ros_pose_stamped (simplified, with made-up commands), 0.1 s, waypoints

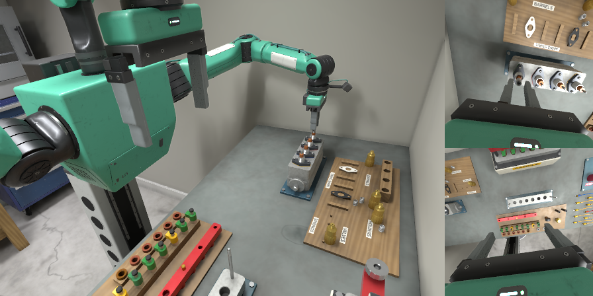R 465 -186 474, 0 0 -100, 0 -100 0, 110. L 523 475 174, 1 0 -100, -2 -100 0, 24. Base. Camera 674 -411 592, -47 73 -50, 87 49 -9
right_pose: {position: {x: 0.4646, y: -0.1860, z: 0.4745}, orientation: {x: 1.000, y: 0.000, z: -0.001, w: 0.000}}
right_gripper: {position: 0.1100}
left_pose: {position: {x: 0.5226, y: 0.4749, z: 0.1739}, orientation: {x: 1.000, y: -0.009, z: 0.003, w: 0.001}}
left_gripper: {position: 0.0240}
base: {forward: 0.0000, left: 0.0000, turn_left: 0.000}

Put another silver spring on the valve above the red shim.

right_pose: {position: {x: 0.4640, y: -0.1861, z: 0.4747}, orientation: {x: 1.000, y: 0.000, z: -0.001, w: 0.000}}
left_pose: {position: {x: 0.5411, y: 0.4624, z: 0.1939}, orientation: {x: 1.000, y: -0.009, z: -0.001, w: 0.000}}
base: {forward: 0.0006, left: -0.0004, turn_left: 0.000}
